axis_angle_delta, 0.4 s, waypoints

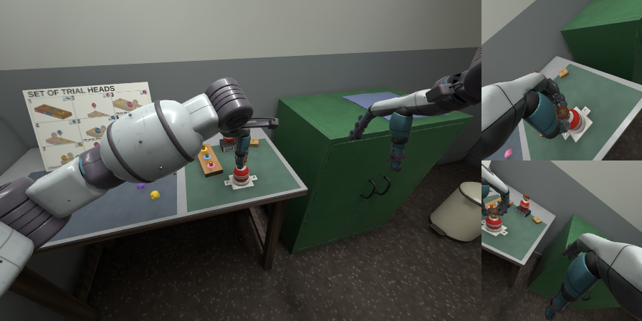R 592 -440 200, 0 0 -100, 100 0 0, 119, tips 21 -14 152, 30 130 154, 6 130 155. L 737 -111 102, -2 2 -100, -97 25 2, 28, tips 22 -34 153, 34 -83 155, 9 -82 155. Base. Camera 259 -17 474, 78 -15 -61, -19 -98 0

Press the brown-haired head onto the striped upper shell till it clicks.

right position: 0.1 0.0 0.0
left position: 0.0 0.0 -1.7; rotation: 0.32 0.94 -0.11 0.2; gripper: 1.3; thumb: 0.4 -3.3 -1.1; index: -0.3 1.7 -0.5; middle: -0.1 1.6 -0.6
base: 0.0 0.0 0.0
